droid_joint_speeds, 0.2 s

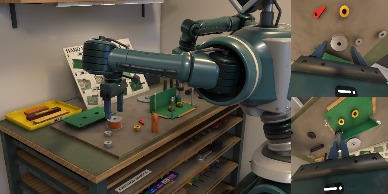R joints 106 44 -96 119 -92 89 -90, 428 -160 157, 23 -8 -97, 27 96 -1, 11. L joints 100 41 -107 97 -83 79 -112, 483 194 73, 0 1 -100, -25 97 1, 74. Torso joints 344. Base. Camera -303 941 490, 61 -72 -32, -76 -65 0

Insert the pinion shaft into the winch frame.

[-0.17, -0.22, -0.07, 0.15, -0.18, -0.11, 0.32, 1.00, 0.00, 0.00, 0.00, 0.01, 0.00, 0.00, 0.01, 0.33, 0.000, 0.000, 0.000, 0.00]
